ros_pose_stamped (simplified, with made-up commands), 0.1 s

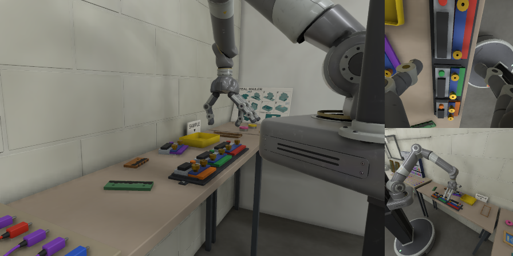R 593 -85 942, -2 -1 -100, -84 -54 2, 89, tips 0 -57 176, 30 125 157, 0 55 178, -30 124 157. Base. Camera -231 546 1085, 85 -50 -17, -50 -86 1
pose: {position: {x: 0.5930, y: -0.0848, z: 0.9425}, orientation: {x: 0.877, y: -0.481, z: -0.006, w: 0.010}}
gripper: {position: 0.0892}
thumb: {thumb_x: 0.0000, thumb_y: -0.0574, thumb_z: 0.1761}
index: {index_x: 0.0303, index_y: 0.1246, index_z: 0.1568}
middle: {middle_x: 0.0000, middle_y: 0.0551, middle_z: 0.1781}
ring: {ring_x: -0.0303, ring_y: 0.1244, ring_z: 0.1567}
base: {forward: 0.0000, left: 0.0000, turn_left: 0.000}

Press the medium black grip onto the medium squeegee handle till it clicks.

pose: {position: {x: 0.6155, y: -0.1283, z: 0.9504}, orientation: {x: 0.876, y: -0.481, z: -0.003, w: 0.009}}
gripper: {position: 0.0902}
thumb: {thumb_x: 0.0000, thumb_y: -0.0581, thumb_z: 0.1759}
index: {index_x: 0.0303, index_y: 0.1250, index_z: 0.1565}
middle: {middle_x: 0.0000, middle_y: 0.0555, middle_z: 0.1781}
ring: {ring_x: -0.0303, ring_y: 0.1245, ring_z: 0.1566}
